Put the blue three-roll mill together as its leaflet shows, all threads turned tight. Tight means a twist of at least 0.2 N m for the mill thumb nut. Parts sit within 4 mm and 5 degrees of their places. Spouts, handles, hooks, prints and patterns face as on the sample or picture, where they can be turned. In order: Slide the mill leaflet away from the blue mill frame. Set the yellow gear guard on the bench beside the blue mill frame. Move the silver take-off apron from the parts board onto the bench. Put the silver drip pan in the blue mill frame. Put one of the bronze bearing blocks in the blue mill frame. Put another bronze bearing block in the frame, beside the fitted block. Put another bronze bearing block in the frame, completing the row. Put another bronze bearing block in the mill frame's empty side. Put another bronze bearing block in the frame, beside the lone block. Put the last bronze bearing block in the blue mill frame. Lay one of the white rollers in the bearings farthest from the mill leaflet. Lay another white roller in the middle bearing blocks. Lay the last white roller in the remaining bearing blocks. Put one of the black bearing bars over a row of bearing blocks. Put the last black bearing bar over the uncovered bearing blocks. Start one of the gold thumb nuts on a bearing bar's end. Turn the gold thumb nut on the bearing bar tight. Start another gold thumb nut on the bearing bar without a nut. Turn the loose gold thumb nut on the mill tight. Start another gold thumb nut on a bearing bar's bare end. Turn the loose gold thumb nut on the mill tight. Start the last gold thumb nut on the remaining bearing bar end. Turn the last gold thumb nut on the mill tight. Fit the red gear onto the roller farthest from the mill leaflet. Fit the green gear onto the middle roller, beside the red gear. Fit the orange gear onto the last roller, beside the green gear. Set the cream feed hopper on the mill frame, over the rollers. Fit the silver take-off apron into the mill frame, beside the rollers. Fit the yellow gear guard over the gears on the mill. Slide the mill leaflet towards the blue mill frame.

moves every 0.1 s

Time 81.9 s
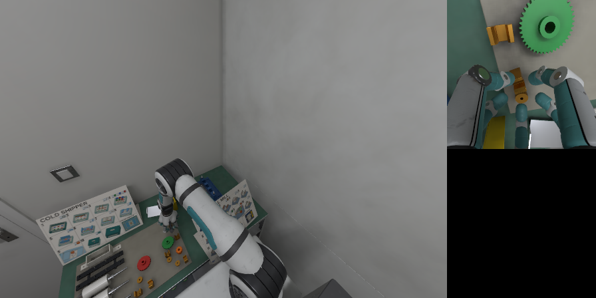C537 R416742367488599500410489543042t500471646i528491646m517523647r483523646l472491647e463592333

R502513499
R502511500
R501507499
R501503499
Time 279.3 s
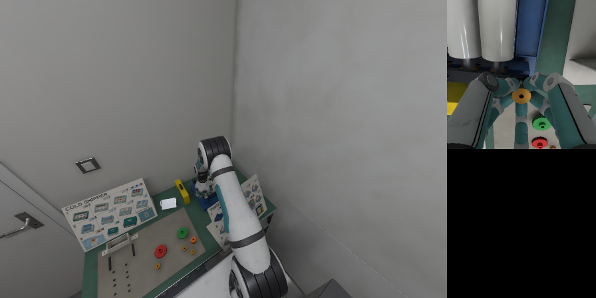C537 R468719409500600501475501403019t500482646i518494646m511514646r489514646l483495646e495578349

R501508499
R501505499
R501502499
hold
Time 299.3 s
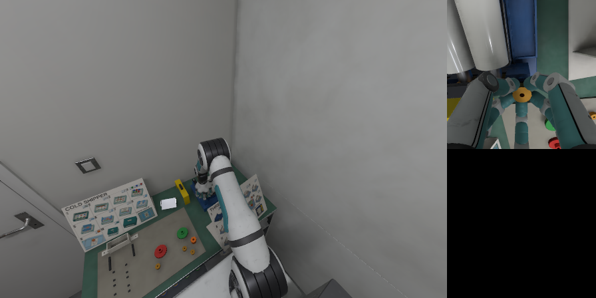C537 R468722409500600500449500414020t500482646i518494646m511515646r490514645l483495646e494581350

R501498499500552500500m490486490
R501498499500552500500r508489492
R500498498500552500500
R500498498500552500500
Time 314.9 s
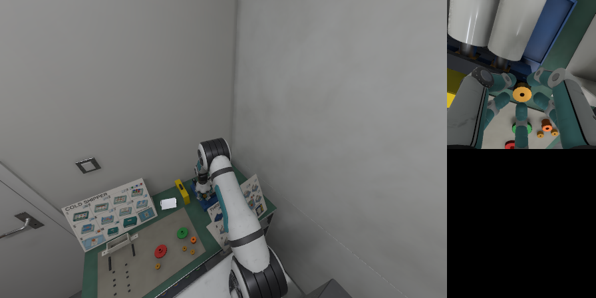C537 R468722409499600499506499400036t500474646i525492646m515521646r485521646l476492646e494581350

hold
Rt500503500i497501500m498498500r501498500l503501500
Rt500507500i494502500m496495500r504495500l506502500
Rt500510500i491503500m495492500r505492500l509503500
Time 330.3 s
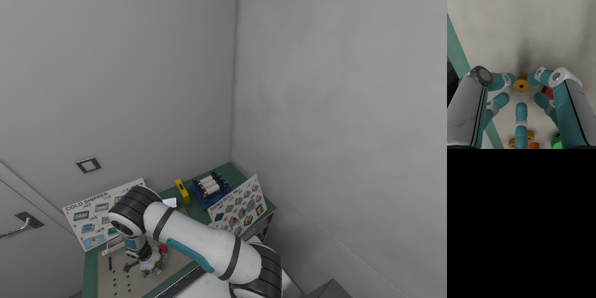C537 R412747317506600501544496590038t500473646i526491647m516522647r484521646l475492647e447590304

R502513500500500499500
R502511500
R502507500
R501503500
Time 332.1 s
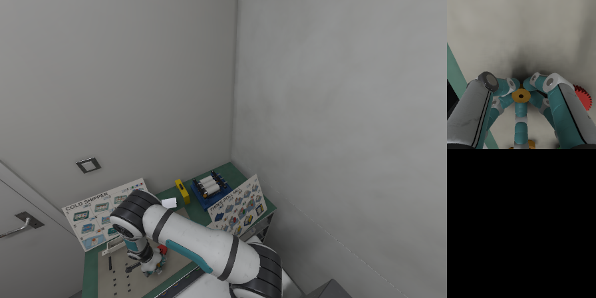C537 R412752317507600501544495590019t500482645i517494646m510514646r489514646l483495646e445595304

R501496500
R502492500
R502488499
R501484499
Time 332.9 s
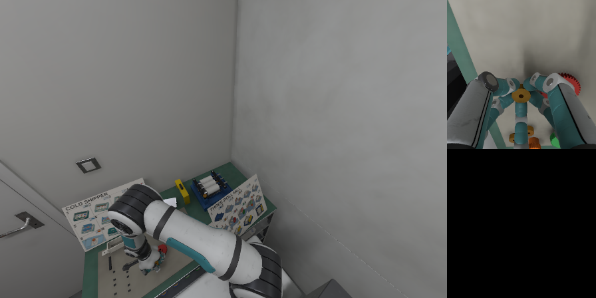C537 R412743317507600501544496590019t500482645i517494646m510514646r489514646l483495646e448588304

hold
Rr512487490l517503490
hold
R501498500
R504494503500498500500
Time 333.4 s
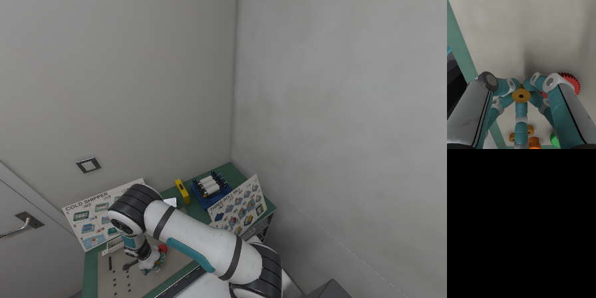C537 R412743317507600501544495590019t500482645i517494646m510514646r489514646l483495646e448588304

R508488508500495500500
R513478515500490501500
R518470521500486501500
R522465525500483500500
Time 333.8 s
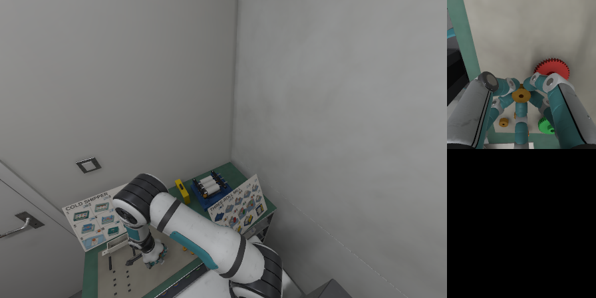C537 R417735323506600502531496595019t500482645i517494646m510514646r490514646l483495646e454579307

R523462526500481499500
R524461527500481499500
R524462527500481500500
R524462528500481500500
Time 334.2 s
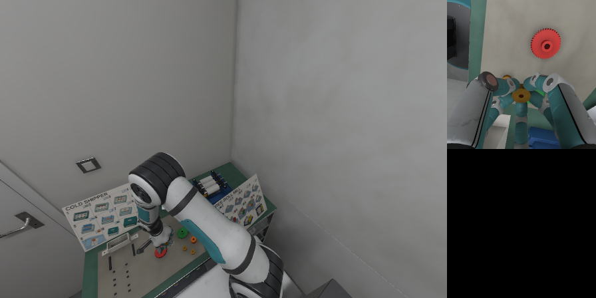C537 R427718335505600504502496600019t500482645i517494646m510514646r490514646l483495646e466565311

R525464529501482499500
R527471530501482499500
R529479533500481499500
R531489537500481500500
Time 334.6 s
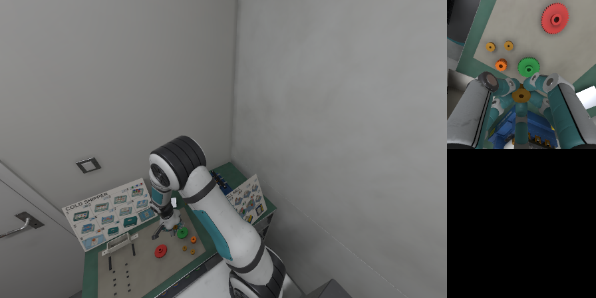C537 R438705350504600506473496596019t500482645i517494646m510514646r490514646l483495646e479556314

R533496539500481500500
R534498540500481499500
R533499540500481499500
R534499539501481500500
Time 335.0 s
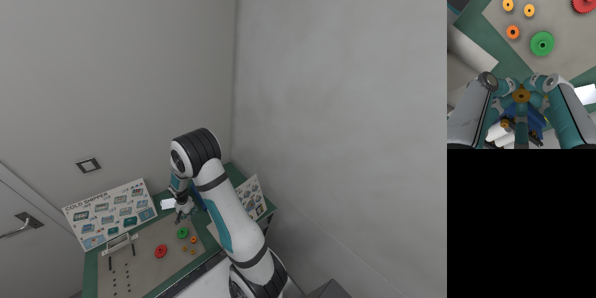C537 R452704367503600506447497585019t500482645i517494646m510514646r490514646l483495646e487556322

R534499540501481500500
R534499540500481500500
R534499540500481500500m490489492r512487490
R534499540501481500500
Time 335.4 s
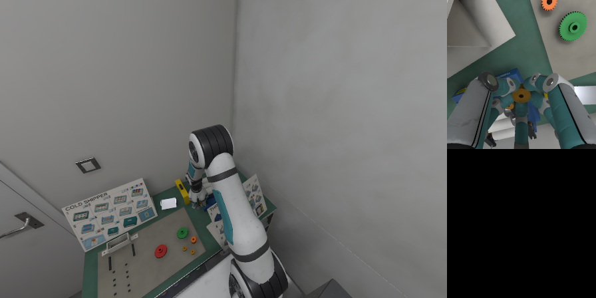C537 R466704386500600506425496566019t500482645i517494646m510514646r490514646l483495646e495558331

R534500540501481499500
R534501539500481499500
R533503539500481500500
R533508539500481500500
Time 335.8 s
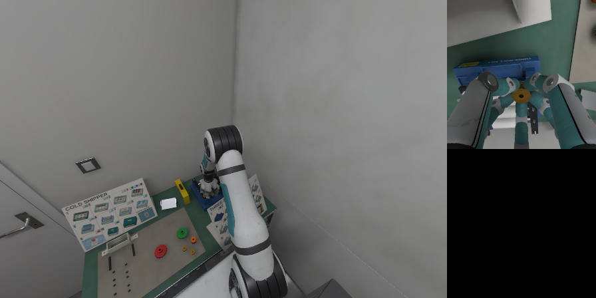C537 R481705404499600506409496541019t500482645i517494646m510514646r490514646l483495646e503563340

R533511539501481500500
R532513538501481500500
R532514537501481500500
R530513535500482500500
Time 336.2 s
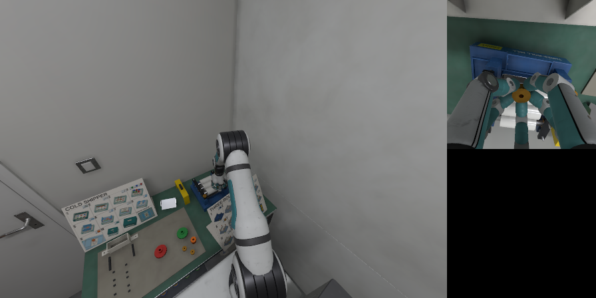C537 R495712421496600506401496513019t500482645i517494646m510514646r490514646l483495646e511573350

R527511531500484500500i482505489m491489492l517502491
R519508522501489500500
R511504513501493499500
R505501505
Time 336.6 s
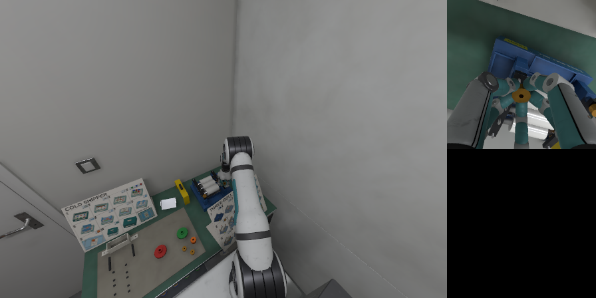C537 R503716432496600504400496495019t500482645i517494646m510514646r490514646l483494646e515582356

hold
hold
hold
hold
hold
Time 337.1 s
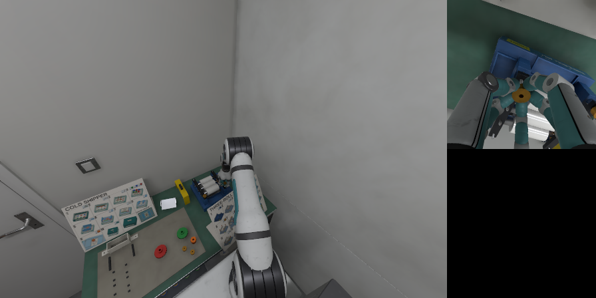C537 R504716432496600505400497494019t500482645i517494646m510514646r490514646l483494646e515582356

hold
R499498499
hold
R500499499
hold
R501500499
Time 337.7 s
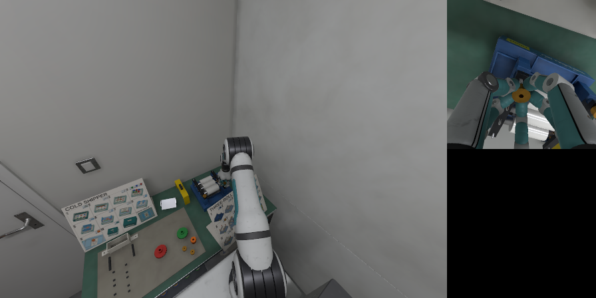C537 R503716432496600505400497494019t500482645i517494646m510514646r490514646l483494646e515582356

R500501500500499500500
R500504500i482507489m491489493
R500508500
R500509499
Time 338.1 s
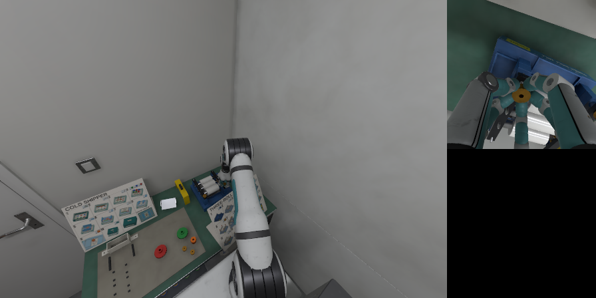C537 R503719433496600505400497493019t500482645i517494646m510514646r490514646l483494646e515584357

R500508499
R500506500
R500504499
R500502499
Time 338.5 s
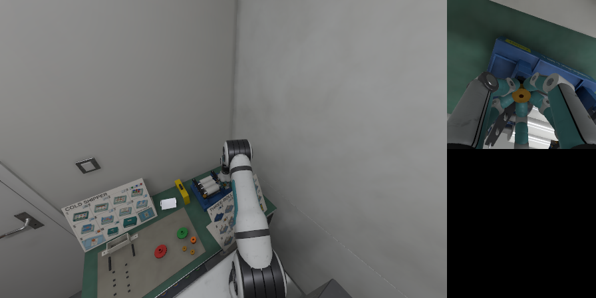C537 R503722433496600505400497493019t500482645i517495646m510514646r490515646l483494646e515586358

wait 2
Rt500506497i491503495m496494496r506493495l509501495
Rt500499500i499500500m500499500r500499500l501500500
Ri501500500m500501500r500501500l499500500
Rt500499500m500501500
Ri501500499r500501499l499500499
Rt500499499m501501499l499499499
Rt500496500i504499500m503503500r498503500l496498500
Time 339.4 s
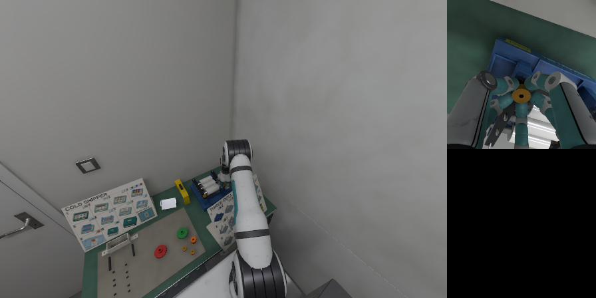C537 R503722433496600505400497493024t500480645i520494646m512516646r488517646l481494646e515587358

Rt500496500m503504500r497504500
Rt500498500i503499500m502503500r498503500
Rt500498500i502499500m502503500l498499500
R500497499t500498500i502499500r499501500l498499500
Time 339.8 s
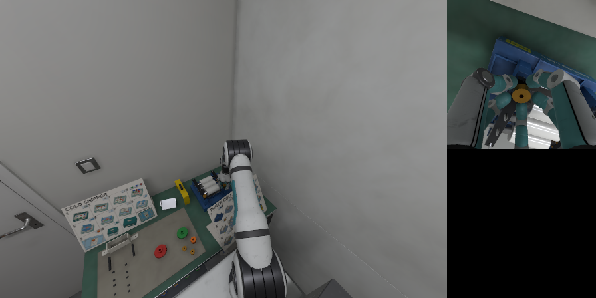C537 R503722433496600505400497493032t500476645i523493646m514519646r486520646l477492646e515587358

R500495499t500498501
R501491499500498500500t500498501r499501501
R501487499500496500500
R500487499499493499500
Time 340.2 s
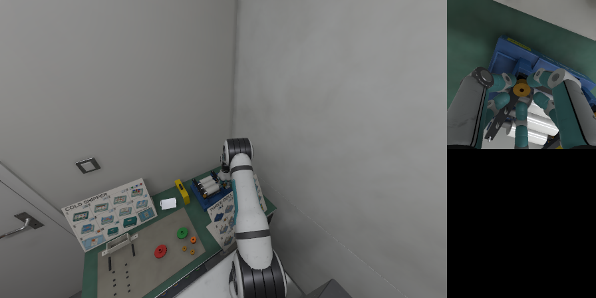C537 R503718433496600504401497489035t500474646i524492646m515520646r485521647l476492646e515584357

R500490499499488499500m500501500
R500495499499485499500
R501499499499483498500
R500502499499483498500
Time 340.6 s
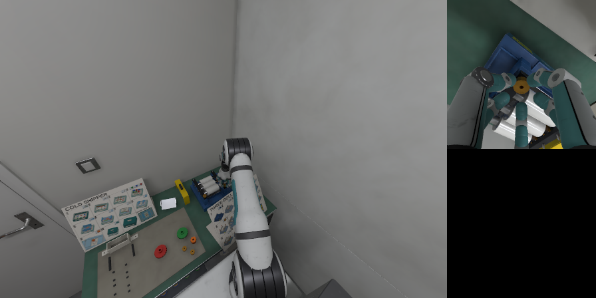C537 R503716433498600502406499466036t500474646i524492646m515521646r485521647l476492646e514584357

R500504499499485498500
R500506499499488499500
R500508499499493499500
R501508499499497499500
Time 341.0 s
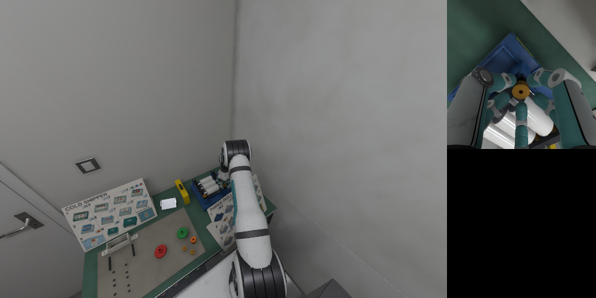C537 R503720433500600500412500452036t500474646i524492646m515521646r485521647l476492646e514587358

R500505499500499500500
R500502499501493501500
R501501499500481500500
R501500499500469500500
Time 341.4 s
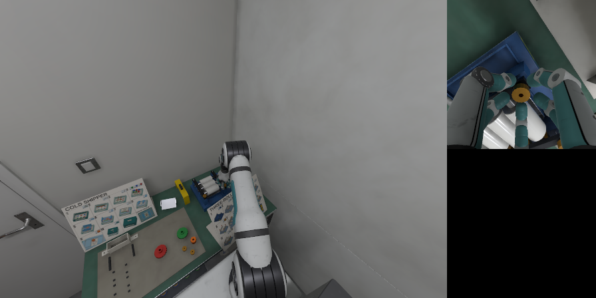C537 R503721433500600500420500440036t500474646i524492646m515521646r485521647l476492646e514588359

R500501499500459500500
R500501499500453500500
R500501499500451500500
R500500499501463500500
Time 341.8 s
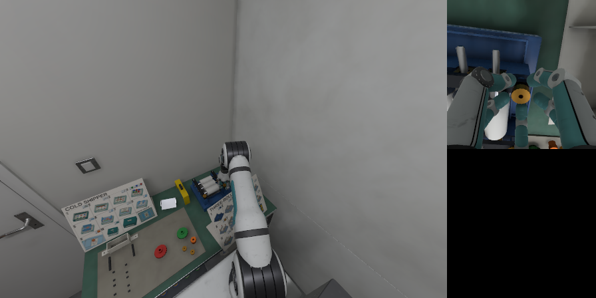C537 R503722433500600500483500401036t500474646i524492646m515521646r485521647l476492646e514589359

R500499499501483500500
hold
hold
R501499499500500500500t500503500i497501500m499498500r502497499l502501500
Rt500507500i494502500m496495500r503496499l506502500
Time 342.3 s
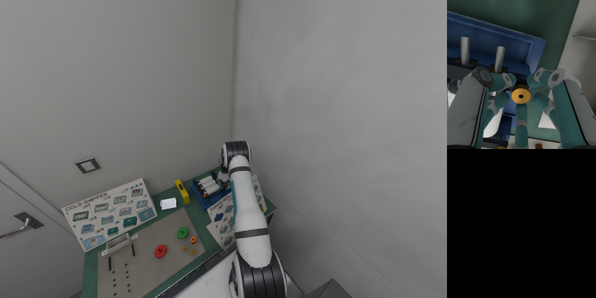C537 R503722433500600500492500400035t500475646i524492646m515521646r485521647l476492646e514589359

Rt500510500i491503500m495492500r503496500l509503500
R500499499t500505500i496501500m497496500r503496500l504502500
Rt500502500i495501500m497496500r502497500l500501500
Rt500499500i499500500m499499500r503496500
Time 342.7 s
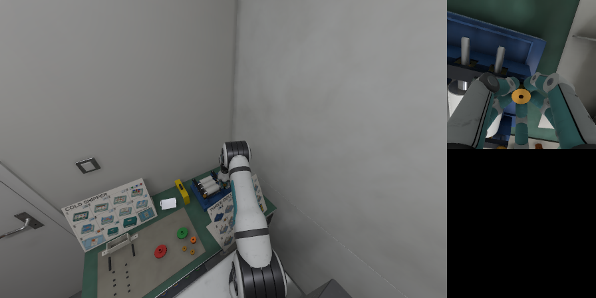C537 R503722433500600500491500400022t500481647i518494647m511515647r488516647l480494647e514589359

Rt500503499i497501499m498497499r502498499l505501498
Rt500508496i491503495m495493495r505493495l512504494
Rt500511495i487504493m492490493r507490493l515505493
Rt500510495
Ri488503493m493491494l513504493
hold
Rl513503493
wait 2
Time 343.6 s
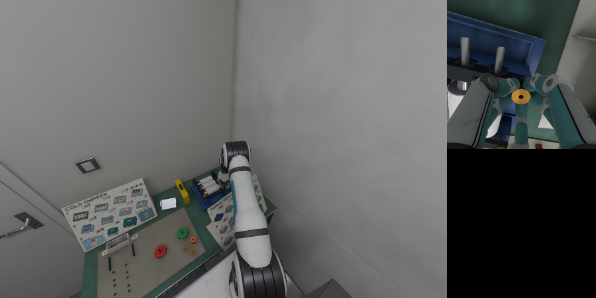C537 R503722433500600500491500400019t500483646i517495646m510514646r489515646l482494646e514589359

R500499499500522500500
R500499499500544500500
R500498499500550500500t500510495i488503493m492491493r507490494l514503493
R500499499500551500500t500512494i485503492m490488492r508488492l516504491
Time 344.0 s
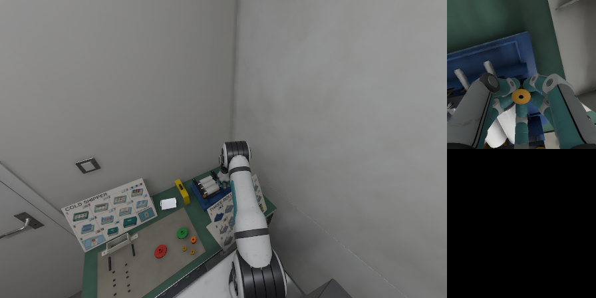C537 R503722433500600500435500424019t500483646i517495646m511514646r489515646l482494646e514589359

R501499499500552500500t500513493i483504490m489487490r509486491l518504490
R501498499500552500500
R500498499500552500500
R500498499500552500500
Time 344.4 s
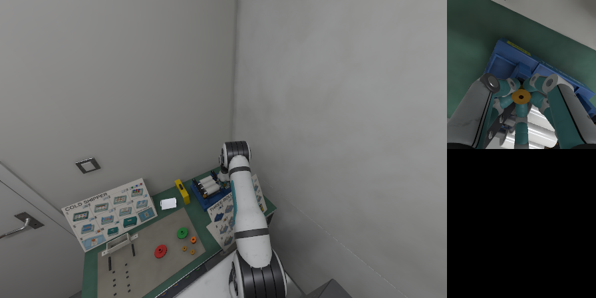C537 R503722433500600500401500484019t500483646i516495646m511514646r489515646l482494646e514589359

R501498499500552501500
R501498499500552501500
R501498499500551500500
R501498499500551500500
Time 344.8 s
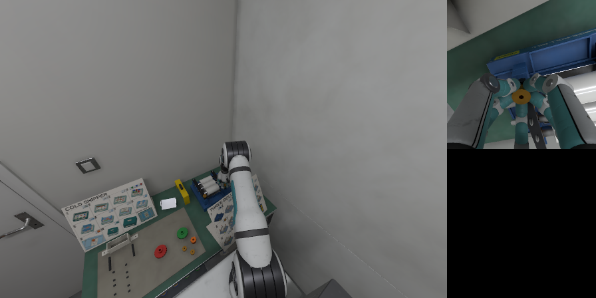C537 R503722433500600500419500559019t500483646i516495646m511514646r489515646l482494646e514589359

R501498499500552500500
R501498499500552500500
R501498499500552500500
R501498499500552500500
